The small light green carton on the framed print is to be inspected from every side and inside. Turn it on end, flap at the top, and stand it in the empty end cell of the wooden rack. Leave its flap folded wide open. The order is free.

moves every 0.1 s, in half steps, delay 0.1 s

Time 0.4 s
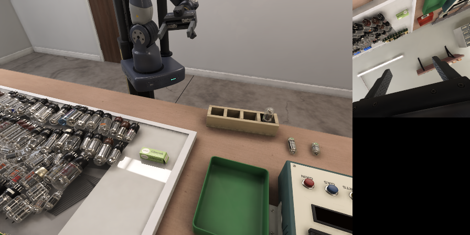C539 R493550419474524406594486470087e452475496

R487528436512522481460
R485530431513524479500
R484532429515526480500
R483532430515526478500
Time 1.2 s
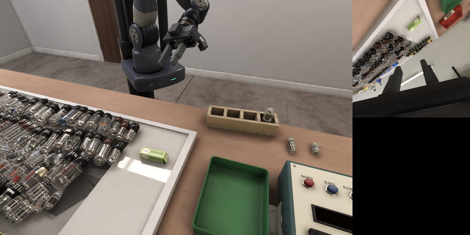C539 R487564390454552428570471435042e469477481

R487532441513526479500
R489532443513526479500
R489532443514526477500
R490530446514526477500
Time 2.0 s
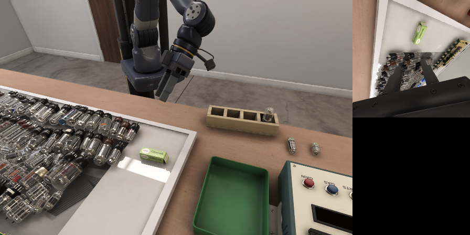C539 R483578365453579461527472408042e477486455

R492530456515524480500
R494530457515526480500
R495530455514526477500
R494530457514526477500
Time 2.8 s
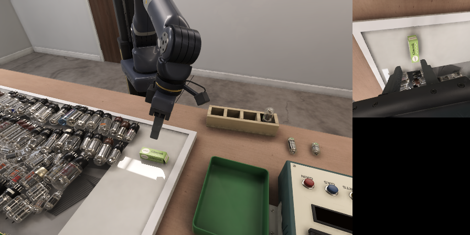C539 R481592346473596496483491402042e476506428

R497520475509518484500
R498512484506512490500
R499504493502506494500
hold
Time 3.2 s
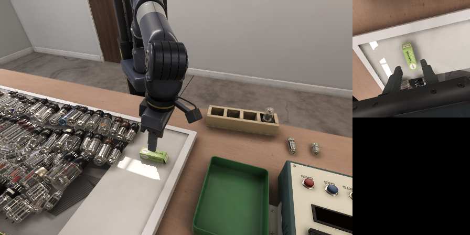C539 R481596341483598505470500404042e473517419

R500500500
R499500502500500500500
R499500502500500500494
R499500502501500503500
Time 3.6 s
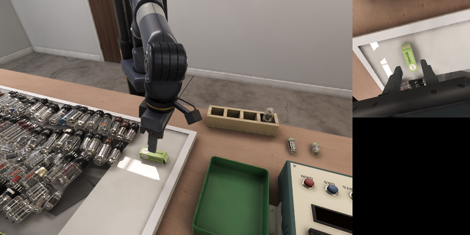C539 R481596341483598505470500405042e473517419

R504506502503500508500
R509514499505502515500
R513520499506502522500
R513524499508500527500
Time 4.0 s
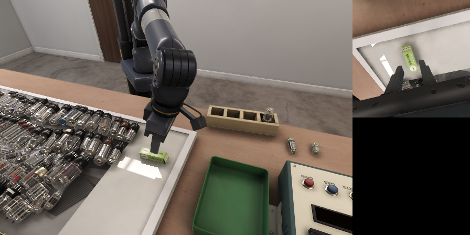C539 R482598340476597508469500405036e475521417

R513526499509500530500
R504528502507502525500
R493530506506502518500
R486526507504500512500
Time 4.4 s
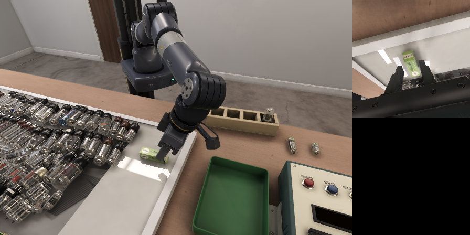C539 R484604340458590514469500405036e483535412

R487524505503500510500
R490516504
hold
hold
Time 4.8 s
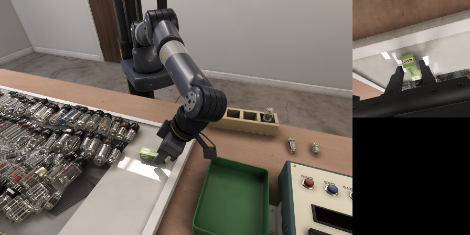C539 R482609341453587516469500405036e484539411

hold
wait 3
R497498503
hold
hold
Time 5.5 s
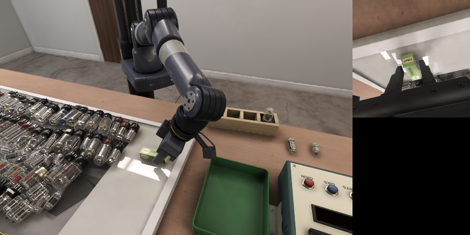C539 R482609341453587516469500405036e483539411

R499498502
hold
R499498502500500500497
R499498502500500500496
hold
R499500502500500500497
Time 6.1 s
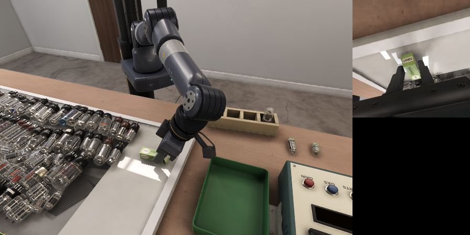C539 R482609341453587516468500405032e483539411

hold
R499498502500500500497
hold
R499498502500500500497
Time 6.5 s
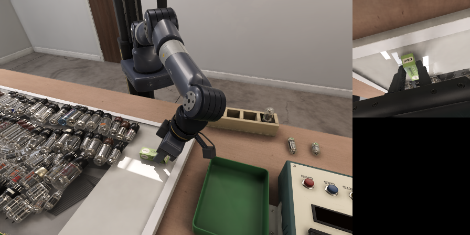C539 R482609341453587516468500405026e483539411

hold
hold
hold
hold
R501488503500498496500
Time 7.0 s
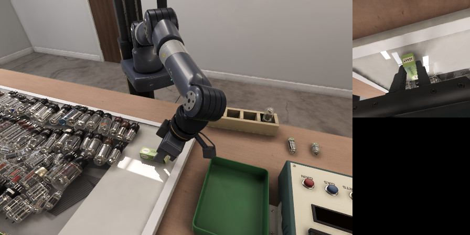C539 R482609341453587516468500405024e484539411

R504476506503496488500
R506458511504492480500
R511446515505492472500
R518440520504492465500
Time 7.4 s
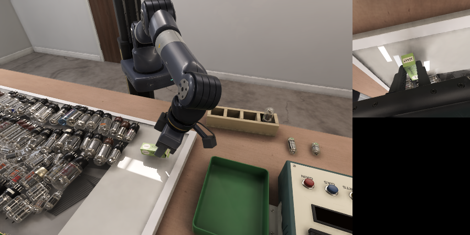C539 R483603343462591516473505404024e482533412

R524444525503490462500
R529450529503490462500
R532458533503492462500
R536466534501494461500
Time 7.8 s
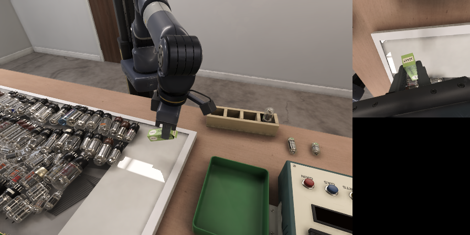C539 R489591348487598516482514403024e476518419

R539472537498496462500
R540478540496496462500
R544484542497496460500
R545488544496498462500
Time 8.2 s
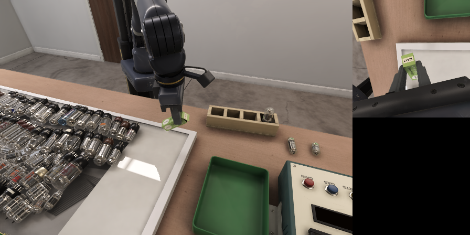C539 R498586356515598515490516402024e472506427

R546490545494500461500
R548490548493502460500
R549492548492504462500
R549494550491506464500
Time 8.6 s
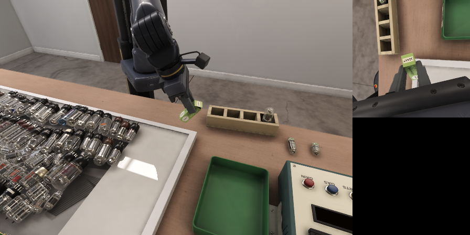C539 R508584366543590510494514401024e468497435

R550496551490506461500
R549496548489508463500
R549498548488510465500
R548502548487514464500
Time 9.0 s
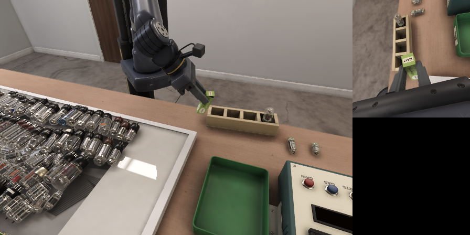C539 R519583376566575500491508401024e467491444

R543508543486516466500
R535516536489516469500
R529520529489516474500
R518518518493514480500
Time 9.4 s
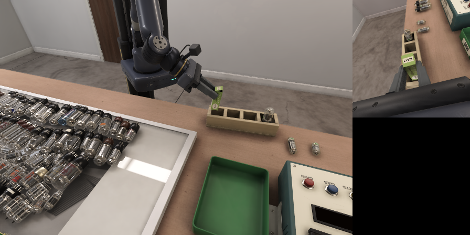C539 R528586385581557485480502402024e467488448

R509512510495510487500
R502506505
hold
hold
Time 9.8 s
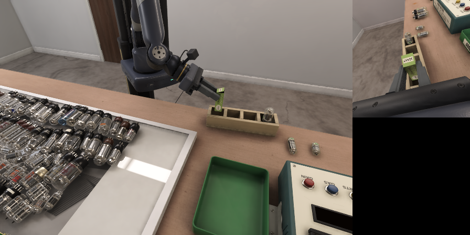C539 R530589387584550478474500403024e469489447

R500498500
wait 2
R497508501
R493520501
R490534503
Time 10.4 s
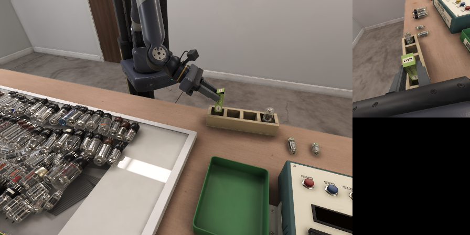C539 R530590387584550478474500403024e469489446

R492540503
R494540504
R495532502
R497522501
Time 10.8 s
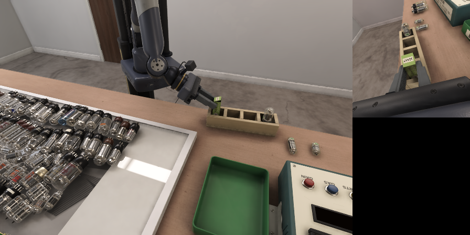C539 R528598387584550478474500403024e469493441

R497514501
R499506502
hold
hold
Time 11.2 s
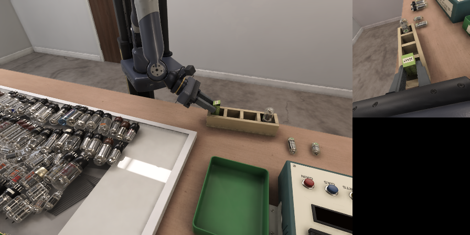C539 R528601387584550478474500403024e470496438

hold
R497498501500500500511
hold
hold
hold
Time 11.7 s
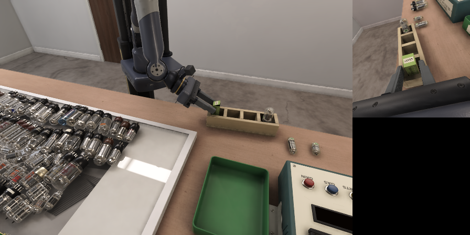C539 R528601387583550478474500403035e470496438

hold
hold
R500494500503500503500
R500486500504500510500
